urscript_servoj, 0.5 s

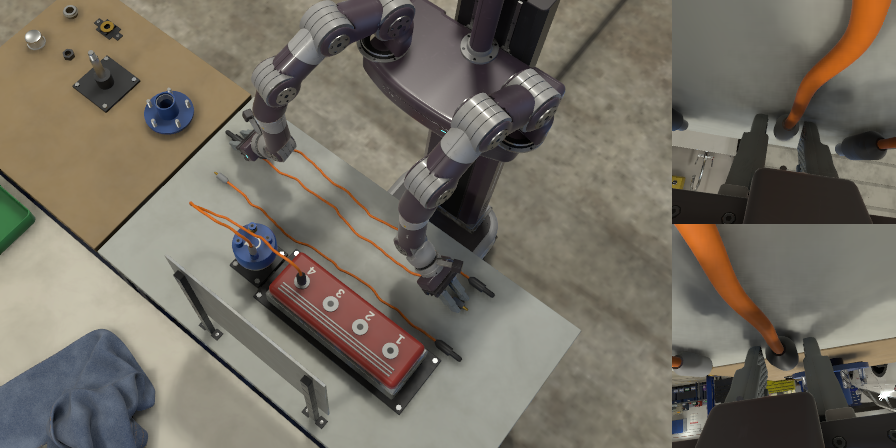R joints 18 75 36 73 -112 49 5, 349 -451 19, 0 -74 -67, 100 0 0, 33. L joints -12 67 54 59 -79 48 3, 349 292 19, 1 74 -67, -100 0 -1, 28. Torso joints 889. Base. Camera 989 453 1852, -31 -27 -91, -63 77 -1
servoj([0.3217, 1.3120, 0.6344, 1.2680, -1.9501, 0.8628, 0.0941]) # right
rq_move(164) # right
servoj([-0.2149, 1.1769, 0.9487, 1.0373, -1.3848, 0.8348, 0.0468]) # left
rq_move(178) # left
set_torso([0.889])
set_base([0.000, 0.000, 0.0000])

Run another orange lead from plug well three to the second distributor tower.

servoj([0.3197, 1.3151, 0.6329, 1.2651, -1.9475, 0.8609, 0.0917]) # right
rq_move(244) # right
servoj([-0.2138, 1.1786, 0.9493, 1.0360, -1.3874, 0.8338, 0.0475]) # left
rq_move(249) # left
